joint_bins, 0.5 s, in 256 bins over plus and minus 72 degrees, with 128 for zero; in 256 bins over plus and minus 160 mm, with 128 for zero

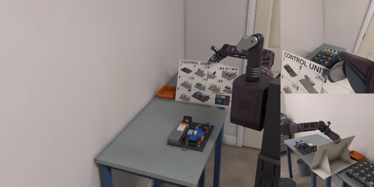R joints 122 79 -121 83 63 -49 96, 556 -527 267, 57 23 -79, 37 -93 0, 0, tips 13 34 104, 18 47 105, 3 43 105, -10 40 103, -23 42 92. Torso joints 651. Base. Camera -435 1341 992, 60 -68 -41, -76 -64 -5

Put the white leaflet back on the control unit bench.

137 129 138 145 126 104 134 0 128 129 128 128 129 129 128 127 127 129 126 127 128 128 128 128 128 128 128
